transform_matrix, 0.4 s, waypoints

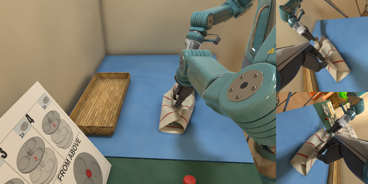R 343 -92 85, 34 2 -94, -1 100 2, 0, tips 15 39 123, 17 54 123, 7 45 62. L 341 99 83, 34 -1 -94, -1 100 -2, 0, tips 16 -40 123, 18 -54 123, 7 -45 63. Base. Camera 256 811 528, 25 -84 -49, -96 -26 -6
right matrix: -0.939 -0.012 0.345 0.343 -0.005 1.000 0.021 -0.092 -0.345 0.018 -0.938 0.085; gripper: 0.000; thumb: 0.015 0.039 0.123; index: 0.017 0.054 0.123; middle: 0.007 0.045 0.062
left matrix: -0.940 -0.014 0.341 0.341 -0.019 1.000 -0.011 0.099 -0.340 -0.017 -0.940 0.083; gripper: 0.000; thumb: 0.016 -0.040 0.123; index: 0.018 -0.054 0.123; middle: 0.007 -0.045 0.063
base: 0.000 0.000 0.000

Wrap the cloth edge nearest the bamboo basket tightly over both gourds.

right matrix: -0.903 -0.012 0.429 0.275 -0.003 1.000 0.022 -0.093 -0.429 0.018 -0.903 0.056; thumb: 0.016 0.047 0.120; index: 0.018 0.047 0.121; middle: 0.007 0.045 0.063
left matrix: -0.905 -0.015 0.426 0.273 -0.021 1.000 -0.011 0.097 -0.426 -0.019 -0.905 0.056; thumb: 0.017 -0.047 0.120; index: 0.018 -0.047 0.121
